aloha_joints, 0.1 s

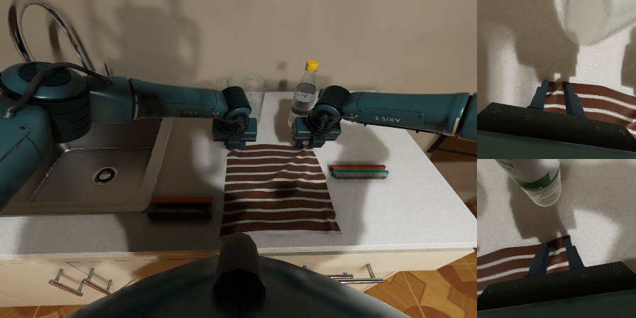R joints 86 36 -107 83 -111 56 58, 593 -198 932, 38 0 -93, 0 -100 0, 32. L joints 88 6 -112 68 -106 60 71, 590 11 931, 37 0 -93, -1 -100 -1, 32. Torso joints 477. Base. Head 0 48. Camera 109 0 1404, 67 0 -74, 0 -100 0
[1.530, 0.112, -1.955, 1.190, -1.849, 1.040, 1.231, 0.29, 1.497, 0.625, -1.869, 1.455, -1.938, 0.986, 1.004, 0.29, 0.477, 0.000, 0.000, 0.000, 0.002, 0.838]

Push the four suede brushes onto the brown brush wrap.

[1.566, 0.142, -1.943, 1.246, -1.837, 1.067, 1.241, 0.31, 1.529, 0.655, -1.857, 1.500, -1.923, 1.020, 1.001, 0.29, 0.478, 0.000, 0.000, 0.000, 0.002, 0.836]
